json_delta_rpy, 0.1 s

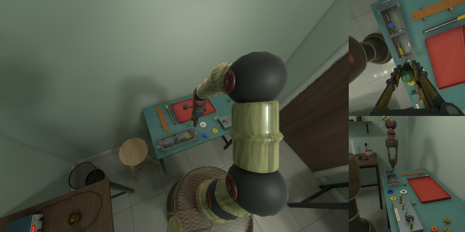R 495 -32 964, -1 -1 -100, 100 -8 -1, 31. Base. Camera 46 181 1745, 55 -8 -83, -15 -99 0

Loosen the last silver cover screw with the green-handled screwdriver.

{"arm": {"position": {"x": -2.3, "y": 0.0, "z": 0.1}, "rotation": {"roll": 0.2, "pitch": -0.1, "yaw": 12.1}, "grip": 0.00}}
